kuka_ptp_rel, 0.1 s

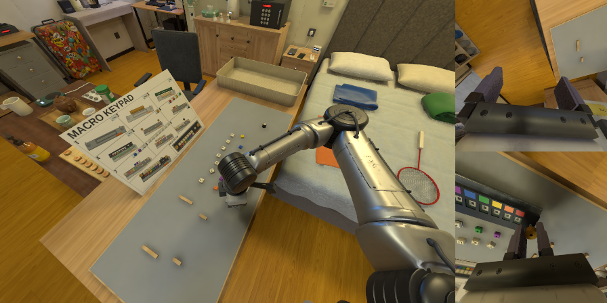R joints 84 43 -92 133 83 -89 -156, 362 -140 75, 0 0 -100, -92 40 0, 21. L joints 159 74 -129 117 117 -108 41, 351 407 338, 0 0 -100, 0 -100 0, 94. Torso joints 282. Base. Head -30 54. Camera 223 -36 571, 51 -29 -81, -50 -87 0

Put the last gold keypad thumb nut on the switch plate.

R: PTP_REL {A1 -0.16, A2 -0.07, A3 -0.14, A4 -0.08, A5 -0.26, A6 0.10, A7 0.02}
R: GRIP(12.8)
